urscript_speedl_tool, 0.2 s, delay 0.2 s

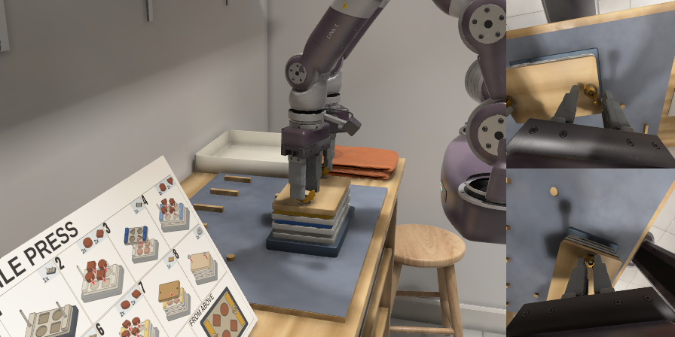R 142 415 1289, -1 100 1, 97 1 23, 15. L 93 413 1133, -1 100 -1, -60 -1 -80, 42. Base. Camera 548, 0 31 95, 100 1 0

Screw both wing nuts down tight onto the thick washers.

speedl(in_tool([0.001, 0.003, 0.001, 0.02, 0.02, 1.84]), a=5) # right
rq_move(223) # right
speedl(in_tool([-0.001, 0.003, -0.002, 0.04, 0.00, 2.15]), a=5) # left
rq_move(216) # left
set_base([0.000, 0.000, 0.00])
